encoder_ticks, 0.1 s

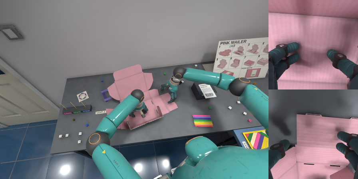R joints 73 38 -63 74 82 -77 -142, 538 -101 32, -1 21 -98, -99 -15 -3, 86, tips 0 -52 145, 12 51 146, -12 50 147. L joints 74 43 -71 87 76 -82 -30, 490 133 19, 0 0 -100, -2 100 0, 50, tips 0 34 145, 12 -34 146, -12 -33 146. Torso joints 478. Base. Camera 147 251 848, 54 -16 -83, -36 -93 -5
2881,2485,1333,2886,2982,1169,429,86,0,-52,145,12,51,146,-12,50,147,2893,2539,1244,3040,2918,1119,1709,50,0,34,145,12,-34,146,-12,-33,146,478,0,0,2048

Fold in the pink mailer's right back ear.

2910,2432,1330,2768,2983,1169,325,86,0,-52,146,12,51,146,-12,51,147,2889,2532,1238,3029,2913,1125,1705,51,0,32,146,12,-35,147,-12,-37,148,477,0,0,2048
